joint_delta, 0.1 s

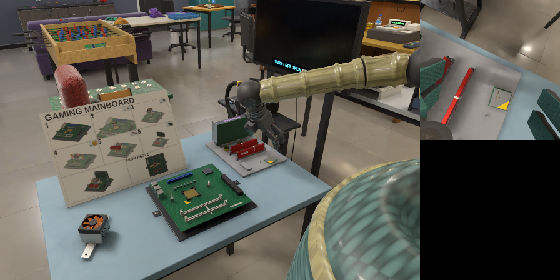R joints 112 51 60 104 -102 -92 -49, 766 -397 94, 10 -46 -88, -99 -17 -2, 112. Torso joints 599. Base. Camera 15 281 651, 75 -44 -49, -51 -86 -1

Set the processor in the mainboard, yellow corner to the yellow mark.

R486515523492505492488500 B500500500
